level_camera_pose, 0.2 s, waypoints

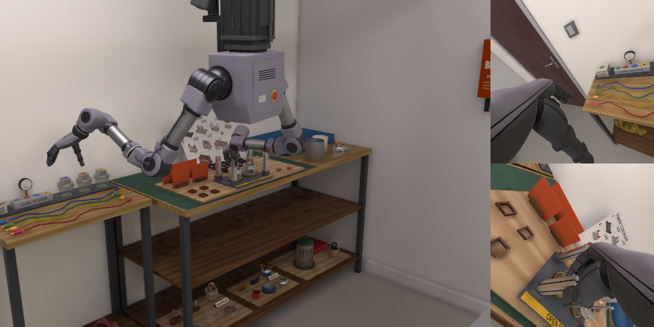R -62 755 2611, 25 92 30, -75 -2 66, 19, tips 14 30 124, 22 65 125, 5 64 126, -12 43 56, -28 40 51. L -707 570 1989, -9 99 9, 100 9 2, 96, tips 15 12 123, 26 -105 124, 5 -106 125, -16 -106 122, -40 -102 103. Base. Camera 897, 0 28 96, 100 0 0
R484689903525592530425498566019t500500500i500500500m500500500r500500500l500500500 L323642747491599509600509502096t500500500i500500500m500500500r500500500l500500500 B500500500

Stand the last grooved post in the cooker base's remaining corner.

R485689903525592530426499567021t501500500i500502500m500502500 L323643747
